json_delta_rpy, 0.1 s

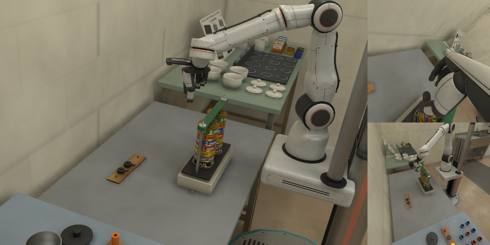R 542 62 1038, 1 -9 -100, 45 -89 8, 21, tips 24 37 155, 24 96 157, 9 62 105, -14 57 94, -30 55 85. Base. Camera 60 1488 1688, 29 -84 -45, -93 -37 9

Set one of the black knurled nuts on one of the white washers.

{"arm": {"position": {"x": 14.7, "y": 12.8, "z": -16.7}, "rotation": {"roll": 0.1, "pitch": 0.2, "yaw": 3.5}}}
